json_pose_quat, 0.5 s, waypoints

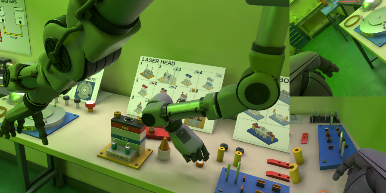R 183 -347 56, -16 -45 -88, -87 49 -9, 26, tips 15 18 124, 23 75 126, 5 43 74, -11 40 66, -27 38 59. L 630 -54 153, 0 0 -100, -100 0 0, 96, tips 15 12 123, 26 -105 124, 5 -106 125, -16 -106 122, -40 -102 103. Base. Camera 33 433 578, 39 -84 -38, -90 -43 4
{"right": {"position": [0.183, -0.347, 0.056], "rotation": [0.188, 0.480, -0.842, 0.158], "gripper": 0.026, "thumb": [0.015, 0.018, 0.124], "index": [0.023, 0.075, 0.126], "middle": [0.005, 0.043, 0.074], "ring": [-0.011, 0.040, 0.066], "little": [-0.027, 0.038, 0.059]}, "left": {"position": [0.630, -0.054, 0.153], "rotation": [0.000, 0.707, -0.707, 0.000], "gripper": 0.096, "thumb": [0.015, 0.012, 0.123], "index": [0.026, -0.105, 0.124], "middle": [0.005, -0.106, 0.125], "ring": [-0.016, -0.106, 0.122], "little": [-0.040, -0.102, 0.103]}, "base": [0.000, 0.000, 0.000]}

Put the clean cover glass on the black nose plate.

{"right": {"position": [0.180, -0.358, 0.034], "rotation": [0.191, 0.480, -0.841, 0.161]}}
